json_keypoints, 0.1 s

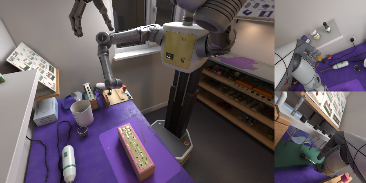R 576 -417 42, 22 -41 -89, 50 -73 46, 3, tips 16 36 134, 17 65 135, 7 47 80, -11 44 71. L 675 -6 606, 0 0 -100, -100 0 0, 104, tips 9 10 133, 25 -112 135, 6 -113 135, -11 -113 131. Base. Camera 893 461 687, -54 -61 -58, -74 67 -1
{"right": {"points": [550.1, -367.7, 148.0, 570.3, -408.1, 36.2, 582.0, -425.1, 46.9], "thumb": [16.2, 36.3, 134.4], "index": [17.1, 64.6, 135.3], "middle": [6.9, 46.9, 80.4], "ring": [-10.7, 43.8, 71.2]}, "left": {"points": [675.4, -6.4, 726.0, 613.3, -6.1, 606.2, 737.0, -6.1, 605.9], "thumb": [8.8, 9.9, 133.1], "index": [24.9, -112.5, 134.8], "middle": [6.5, -112.6, 135.3], "ring": [-11.3, -113.2, 131.3]}, "base": [0.0, 0.0, 0.000]}

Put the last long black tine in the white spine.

{"right": {"points": [550.8, -369.2, 145.3, 570.9, -409.5, 33.4, 582.9, -426.8, 44.3], "thumb": [16.5, 35.6, 134.3], "index": [17.1, 64.6, 135.5], "middle": [6.9, 46.8, 80.4], "ring": [-10.7, 43.8, 71.3]}, "left": {"points": [675.1, -6.5, 726.1, 613.0, -6.2, 606.2, 736.7, -6.3, 606.0]}, "base": [0.0, -0.1, 0.000]}
